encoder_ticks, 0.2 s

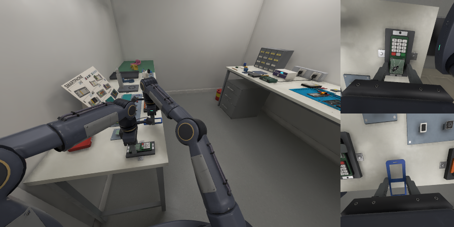R joints -23 63 19 23 -35 105 -61, 608 -4 58, 0 0 -100, 100 -2 0, 47. L joints -21 24 6 89 -21 78 -58, 444 96 36, 0 0 -100, -100 2 0, 52. Torso joints 287. Base. Camera 59 -15 497, 80 -14 -59, -17 -98 0
1784,2766,2261,2307,1655,3240,1349,47,1806,2317,2115,3059,1814,2935,1387,52,287,0,0,2048

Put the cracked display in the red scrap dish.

1784,2766,2261,2307,1655,3240,1349,37,1806,2317,2115,3058,1814,2935,1387,31,287,0,0,2048
